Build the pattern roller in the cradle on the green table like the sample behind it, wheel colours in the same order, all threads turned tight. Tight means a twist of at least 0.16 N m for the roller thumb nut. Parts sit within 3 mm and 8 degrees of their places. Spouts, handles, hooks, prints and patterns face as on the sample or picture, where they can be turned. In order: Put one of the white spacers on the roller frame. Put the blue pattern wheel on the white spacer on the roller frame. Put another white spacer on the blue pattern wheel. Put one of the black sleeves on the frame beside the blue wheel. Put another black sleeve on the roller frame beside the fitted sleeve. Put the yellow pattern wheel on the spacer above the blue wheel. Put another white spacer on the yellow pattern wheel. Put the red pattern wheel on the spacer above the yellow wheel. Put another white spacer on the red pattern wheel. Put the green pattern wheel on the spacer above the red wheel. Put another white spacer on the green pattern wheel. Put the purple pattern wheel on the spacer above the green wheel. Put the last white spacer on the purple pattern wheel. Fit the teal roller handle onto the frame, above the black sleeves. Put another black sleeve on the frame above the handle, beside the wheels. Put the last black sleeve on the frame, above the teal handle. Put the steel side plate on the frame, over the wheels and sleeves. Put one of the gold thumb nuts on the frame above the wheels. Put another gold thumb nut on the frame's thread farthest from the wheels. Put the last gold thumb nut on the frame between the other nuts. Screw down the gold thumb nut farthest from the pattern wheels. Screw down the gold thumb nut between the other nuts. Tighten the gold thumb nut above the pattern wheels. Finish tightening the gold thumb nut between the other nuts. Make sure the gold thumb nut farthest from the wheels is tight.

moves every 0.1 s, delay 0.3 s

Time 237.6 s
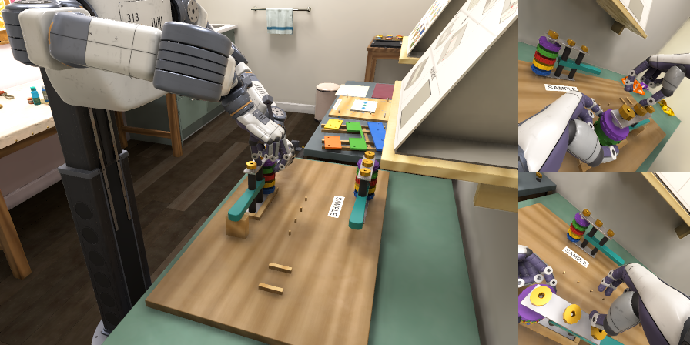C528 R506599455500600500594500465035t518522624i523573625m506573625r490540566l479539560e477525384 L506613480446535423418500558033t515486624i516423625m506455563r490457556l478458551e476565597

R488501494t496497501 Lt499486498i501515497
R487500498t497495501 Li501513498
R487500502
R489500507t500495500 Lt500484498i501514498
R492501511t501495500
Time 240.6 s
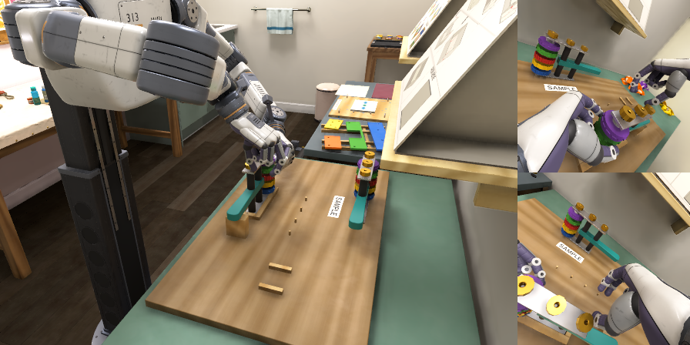C528 R502599449500600500594500465034t514523624i523573625m506573625r490540566l479539560e473524379 L506613480446535424419500558033t515487625i515424626m506455563r490457556l478458551e476565597

R498500514 Lt500486498i501512498
R495500512t505499500 Lt500483498i501516498
R492500508t505501500 Lt500482498i502518497
R493500504t502503499
Rt500503500 Lt499483498i501517497
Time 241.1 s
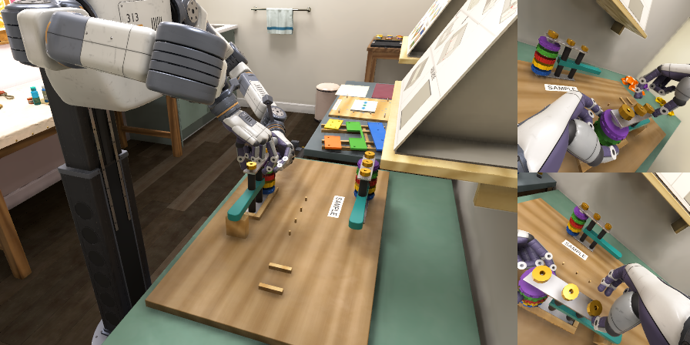C528 R498599452500600500594500465040t511518625i523573625m506573625r490540566l479539560e476525383 L506613480446535424418500558033t515486624i515423625m506455563r490457556l478458551e476565597

Rt499503500 Lt500485498i501515497
Rt499502500 Lt499487498i500514498
Lt499488498i501512498
R502500500 Lt499489498i501511498
R503500501 Lt499487499i501512498
R507500502 Lt500485498i501515497
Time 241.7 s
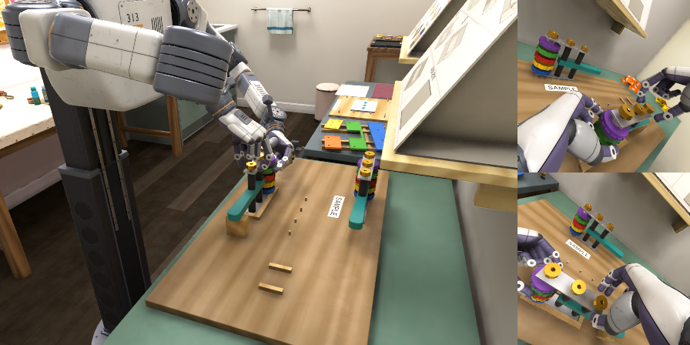C528 R496599455500600500594500465037t516521625i523573625m506573625r490540566l479539560e477526385 L506613480446535424418500558032t515486625i515423626m506455563r490457556l478458551e476565597

R512500502 Lt500481498i501518497
R515500502 Lt500480497
R514500502 Lt500481497
R513500501 Lt499483498
R513500498t500504499 Lt499485498i502517497
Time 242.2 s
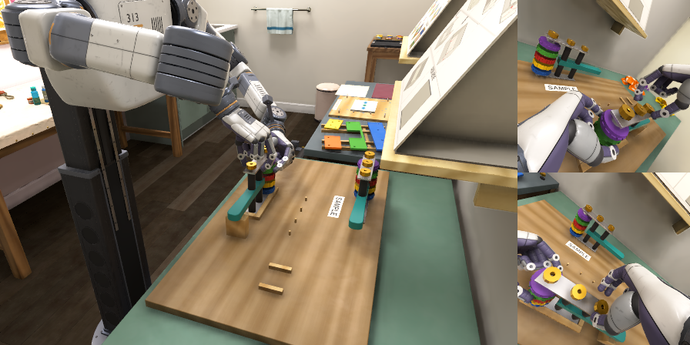C528 R498599456500600500594500465037t515521625i523573625m506573625r490540566l479539560e477526385 L506613480446535424418500558033t515486624i515423625m506455563r490457556l478458551e476565597

R512500494e498495496 Lt499487498i502515497
R509500490t499506499e496495493 Lt499488499i502514498
R505500488t497505499e495494491 Lt498489499
R501501486 Lt499486498i501515498
R496501487t496501500 Lt499484497i501517497
